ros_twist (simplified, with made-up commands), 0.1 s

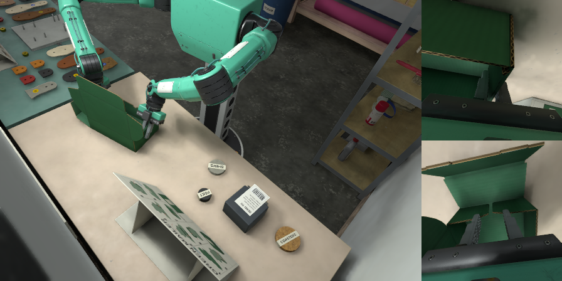R 514 -256 83, 0 -1 -100, -100 -8 0, 41. L 502 -13 43, 52 3 -85, -8 100 -1, 12. Base. Camera 1065 580 987, -58 -29 -76, -55 83 11

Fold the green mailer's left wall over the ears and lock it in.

right_twist: {linear: {x: 0.004, y: 0.001, z: -0.001}, angular: {x: 0.00, y: 0.00, z: 0.00}}
right_gripper: {position: 0.070}
left_twist: {linear: {x: 0.004, y: 0.003, z: -0.002}, angular: {x: 0.00, y: 0.00, z: 0.00}}
left_gripper: {position: 0.009}
cmd_vel: {linear: {x: 0.000, y: 0.000}, angular: {z: 0.00}}
